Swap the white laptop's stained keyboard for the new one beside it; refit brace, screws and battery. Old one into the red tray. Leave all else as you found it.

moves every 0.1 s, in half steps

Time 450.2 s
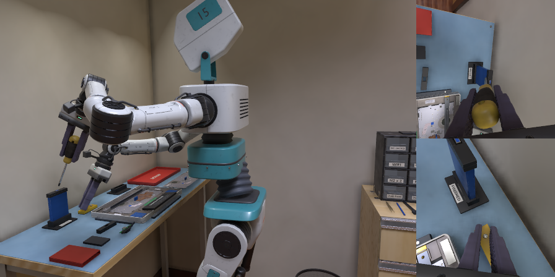C509 R371611535459586471441500581015e459555600 L381551495454587520412452506033e444516417

R498488502
R500472502
R514458507498494500500e501500520
R531454518498486500500
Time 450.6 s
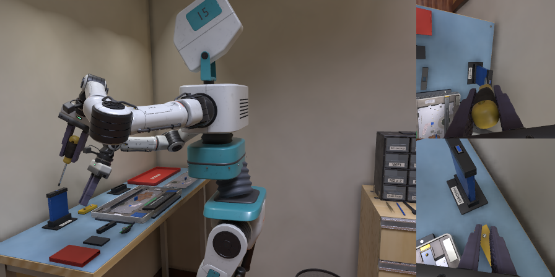C509 R372606536460586470440500580016e459555602 L381551494454587520412452506033e444516417

R552466533498474502500
R573478544496466502500
R583484549494462502500
R585484549494460502500
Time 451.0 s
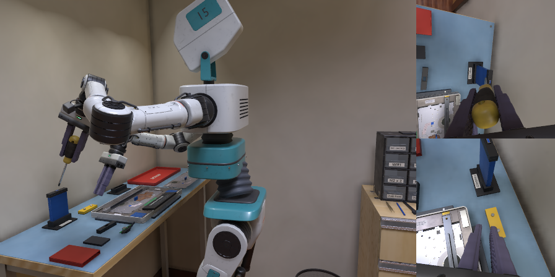C509 R387599545466585459423500564016e466559620 L381551495454587520412452506033e444516417

R585484551496460502500
R583486549496462502500
R575496545496466502500
R564510536496470500500
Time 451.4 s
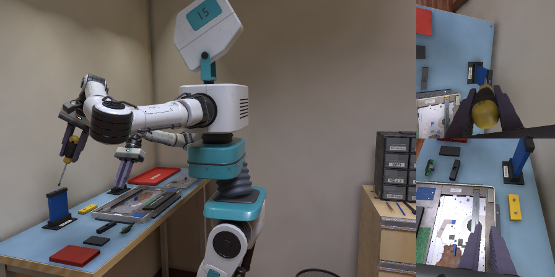C509 R405597556477583449408499540016e477561636 L381551495454587520412452506033e444516417

R537520522498482500500
R514526507e516514501
R504518500500498498500
hold
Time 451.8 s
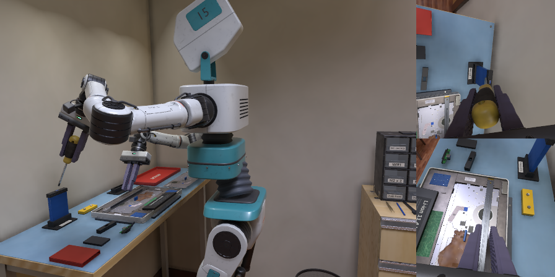C509 R410601559481582446405500533016e482563638 L381551494454587520412452506033e444516417

hold
hold
R500510500
R500522500
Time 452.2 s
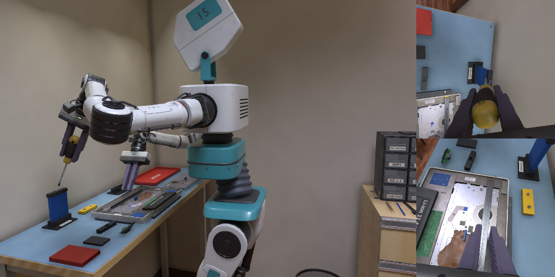C509 R410602559481582446405500533016e482563638 L381551495454587520412452506033e444516417

R500528500
R500526500
R500522500
R500518500
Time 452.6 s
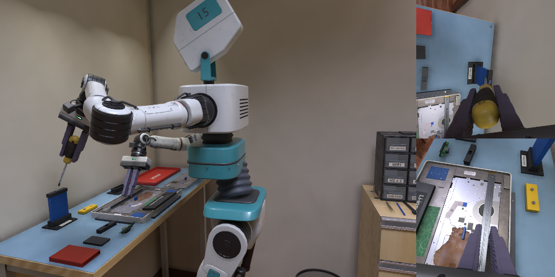C509 R410608559481582446405500532016e483565638 L381551495454587520412452506033e444516417

R500510500
hold
hold
R500500500500502500484
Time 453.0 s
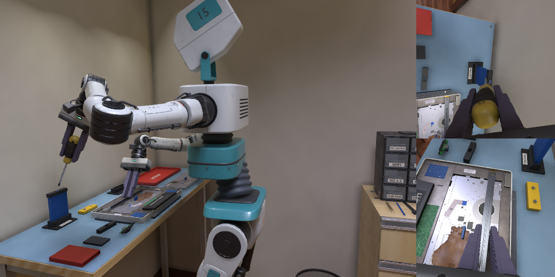C509 R410609559481582446405500533016e483565637 L381551495454587520412452506033e444516417

hold
hold
hold
hold
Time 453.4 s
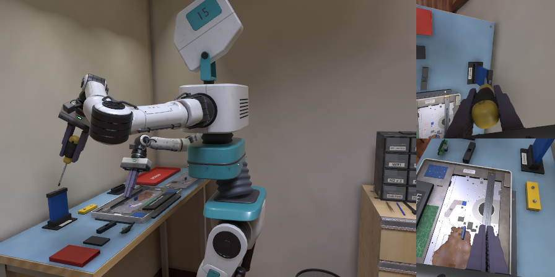C509 R410609559481582446406500533002e484565637 L381551495454587520412452506033e444516417

R500500500
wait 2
R500488500
R498478500
R482472507
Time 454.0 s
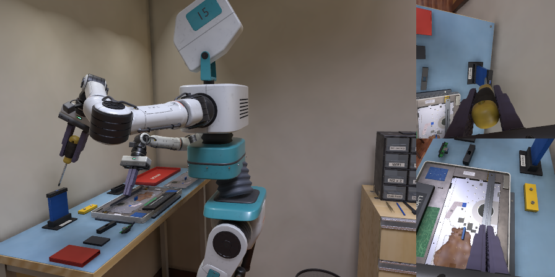C509 R409606559481582446406500533002e483564638 L381551495454587520412452506033e444516417

R467476512
R459492515
R461508514
R476518507
